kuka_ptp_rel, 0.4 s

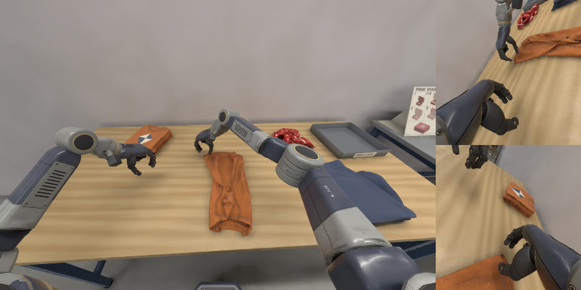R joints -3 83 -78 28 100 -60 -41, 662 67 887, -1 1 -100, 42 91 0, 39, tips 15 20 124, 24 74 125, 6 74 125, -10 40 66, -22 40 59. L joints 68 69 -66 97 79 -79 -14, 499 288 943, 0 0 -100, -82 58 0, 39, tips 15 -20 125, 23 -74 125, 6 -74 125, -10 -40 66, -22 -39 60. Torso joints 515. Base. Head 0 40. Camera 119 1 1385, 76 0 -65, 0 -100 0

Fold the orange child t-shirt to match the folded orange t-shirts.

R: PTP_REL {A1 -6.56, A2 0.84, A3 1.47, A4 -11.56, A5 0.47, A6 0.18, A7 -3.39}
R: GRIP(39.2)
L: PTP_REL {A1 -0.05, A2 0.04, A3 -0.01, A4 0.08, A5 -0.05, A6 -0.01, A7 0.13}
L: GRIP(39.9)
